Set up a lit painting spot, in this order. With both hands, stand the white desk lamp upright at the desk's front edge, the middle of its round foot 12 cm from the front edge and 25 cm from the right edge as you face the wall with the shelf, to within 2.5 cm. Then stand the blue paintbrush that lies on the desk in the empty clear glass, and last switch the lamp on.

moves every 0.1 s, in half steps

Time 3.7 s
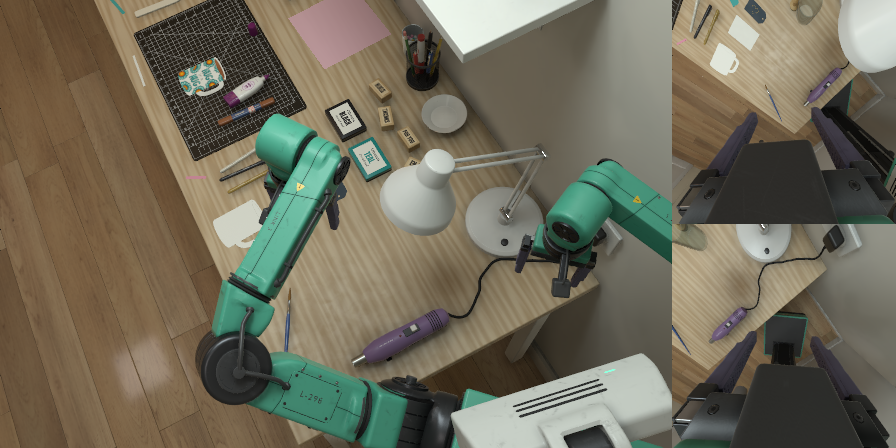C565 R561782352500600500595500469080e620737314 L463760372500600500595500469080e445717302

R501498496 L501498496
L501512498500498500500
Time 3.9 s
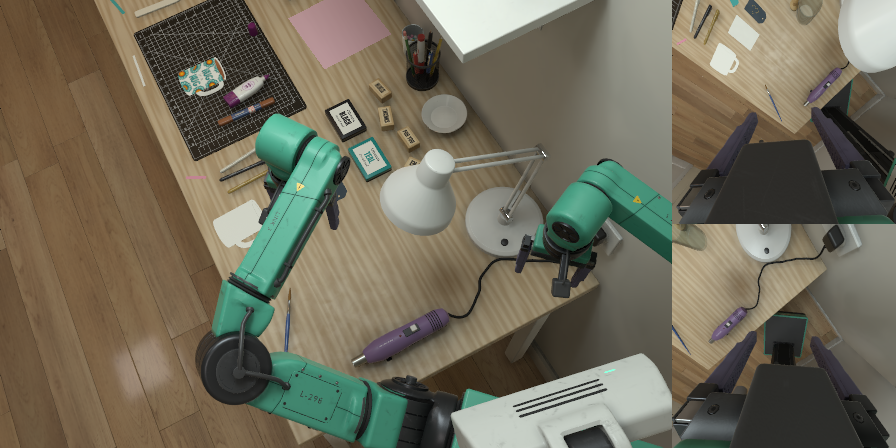C565 R561782352500600500595500469080e620737314 L462760372500600500595500469080e445717302

L496534499498494501500
L490560499494490500500
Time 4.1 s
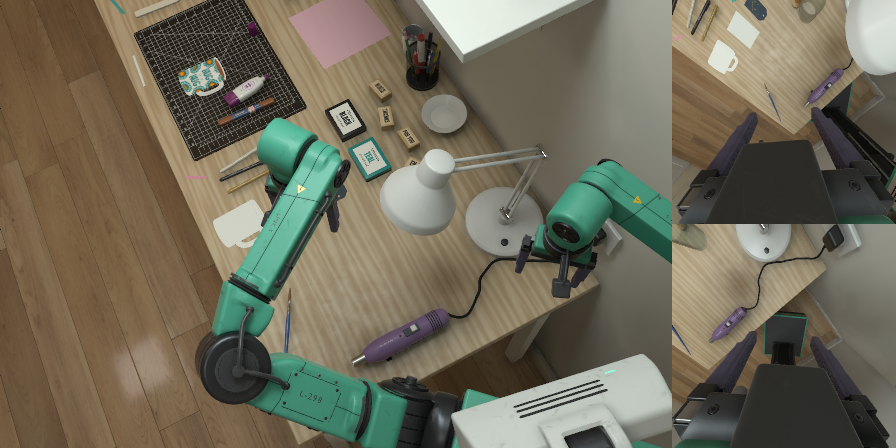C565 R561782352500600500595500469080e620737314 L462763373500600499596500471080e445718302

L484582499493488502490
L476598495493486502500
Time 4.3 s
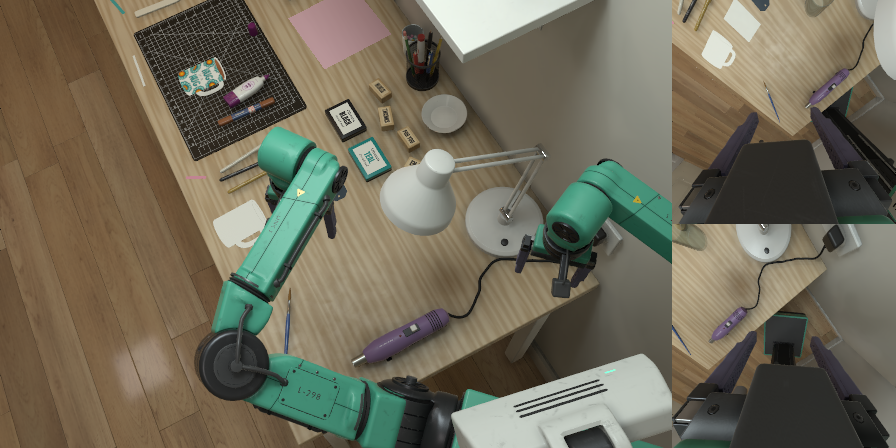C565 R560782352500600500595500469080e620737314 L460775373499600495597499477070e444721303

L472606488493486502480e494512500
L466610481493486502500e497508503
